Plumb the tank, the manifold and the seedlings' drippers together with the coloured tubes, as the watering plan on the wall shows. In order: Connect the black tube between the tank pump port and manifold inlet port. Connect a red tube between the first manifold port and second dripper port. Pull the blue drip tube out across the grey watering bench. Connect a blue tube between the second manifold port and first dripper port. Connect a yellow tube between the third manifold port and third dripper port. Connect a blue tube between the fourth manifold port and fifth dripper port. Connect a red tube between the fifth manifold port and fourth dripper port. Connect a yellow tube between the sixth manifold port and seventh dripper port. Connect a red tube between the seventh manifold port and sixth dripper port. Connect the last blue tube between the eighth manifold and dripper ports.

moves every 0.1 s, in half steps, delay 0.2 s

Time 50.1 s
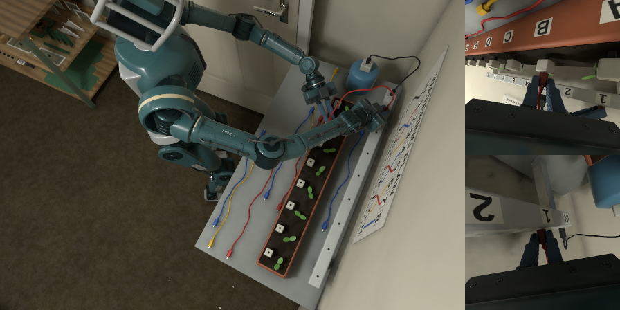C566 R602769397576550542451500587015e495720344 L554779398531551420593500536014e477742487

L500504502500500500500
R498498498 L500500504
R488488492500500502500 L496490512500502500500
R475476481500502504500 L491480518504504500500
R461466467498506508500 L485474523512504500500
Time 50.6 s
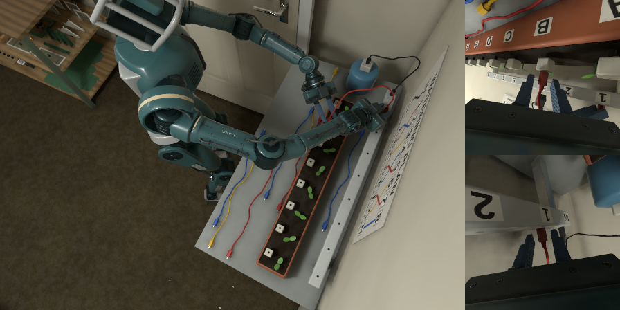C566 R602768397576550542451500587031e495720343 L553778398531550419593500536030e477742487

R450464458497510514500 L483478521520508499500
R446466452497514520500 L483484515526512499500
R446472446497516526500 L482490509530512499500
R446478440495516528500 L480490509530512499500
R448486436495516530500 L476486509530512499500
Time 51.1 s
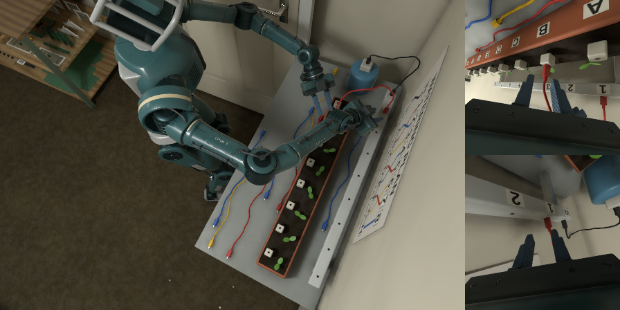C566 R589759387572560535460496591031e490711329 L549773403526563427596493528030e480736494

R454494434495516530500e477474467 L474484509528512499500
R460500435495516528515e481476477 L472488511528512499496e506476500
R466504445495516526500 L471494521528510499500e510462508
R474508457497514524500 L469498529530510499500
R483508467497510522500 L467504539532512501500
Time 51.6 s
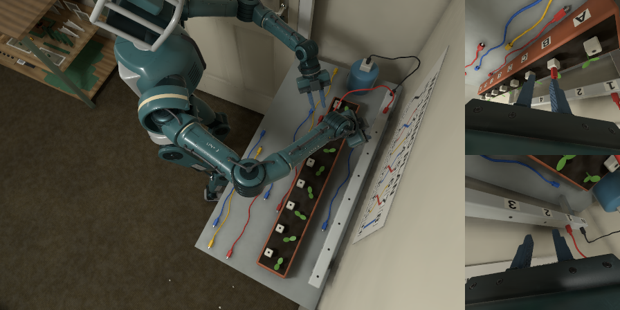C566 R576756369558578521477491597040e482703319 L542770406520581444598485515026e483726494

R487508470497508520500 L466510541534512501500
R489508474497508520500 L466510543534512501500
R489508476495508518500 L466508543534512501500
R489508476495508518500 L468508545534512501500
R489508474497510518500 L468508543534512501500
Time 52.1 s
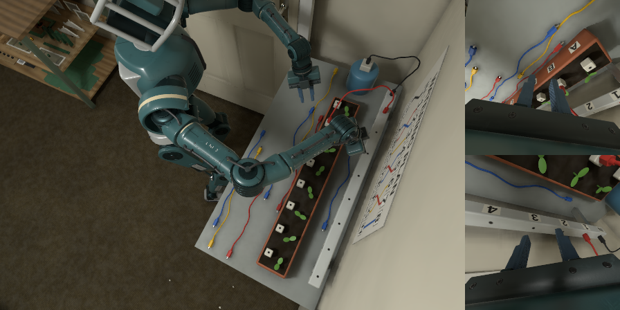C566 R572759360543589514489490599046e482702318 L533771417516594470598482499026e485717497

R489508474497510518500 L468508543534512501500
R487508474497508518500 L466508543534512501500
R487508474497508518500 L466506545534510503500e502472498
R489508474495510518500 L468506545534510501500
R489506474495510518500e515492517 L468506543534512501500
